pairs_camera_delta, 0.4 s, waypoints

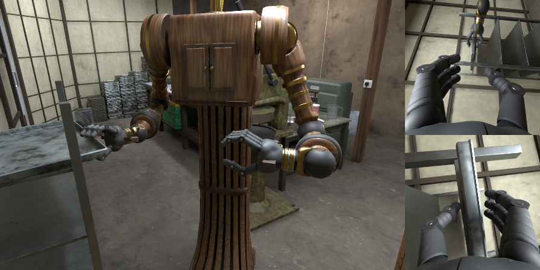R -360 30 845, -44 15 -89, 4 -98 -18, 45, tips 0 -32 145, 23 31 146, 0 31 147, -23 30 146. L 73 47 738, -94 -10 33, 2 94 33, 46, tips 0 32 145, 23 -31 147, 0 -31 146, -23 -31 146. Camera 1426, -3 -94 -33

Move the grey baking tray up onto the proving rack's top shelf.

R: position x=+50 y=-6 z=+14 rotation rx=-0.4 ry=-0.1 rz=+0.5 grip=-1 thumb thumb_x=+0 thumb_y=+0 thumb_z=-1 index index_x=+0 index_y=+0 index_z=+0 middle middle_x=+0 middle_y=+0 middle_z=+0 ring ring_x=+0 ring_y=+0 ring_z=+0 | L: position x=+1 y=+0 z=+0 grip=+1 thumb thumb_x=+0 thumb_y=+0 thumb_z=+0 index index_x=+0 index_y=+1 index_z=+0 middle middle_x=+0 middle_y=+0 middle_z=+0 ring ring_x=+0 ring_y=+0 ring_z=+0
